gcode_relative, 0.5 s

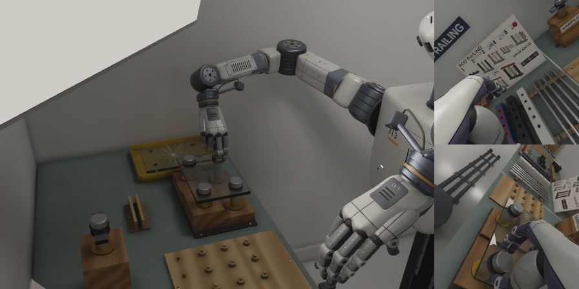R 462 -371 924, 0 0 -100, 5 100 0, 43, tips 15 18 124, 24 76 126, 6 76 125, -10 40 66, -21 39 60. L 460 305 1135, 0 0 -100, -100 0 0, 96, tips 15 12 123, 21 -106 124, 4 -106 125, -13 -107 122, -28 -104 102. Base. Camera 798 692 1596, -26 -83 -50, -96 30 0

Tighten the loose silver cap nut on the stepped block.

T1 G91 G1 X-0.5 Y-0.2 Z0.7 A-0.1 B0.0 C59.7 S42.7
